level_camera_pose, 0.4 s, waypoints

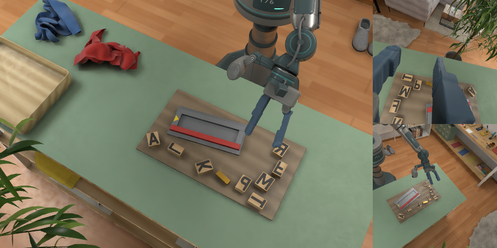R 137 889 470, -48 58 -66, -82 -2 58, 62. Base. Camera 1221, -3 87 49, 100 4 0
R534722368452558434418498558062 B500500500

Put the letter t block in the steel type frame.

R535722368452558434418498558062 B571530499
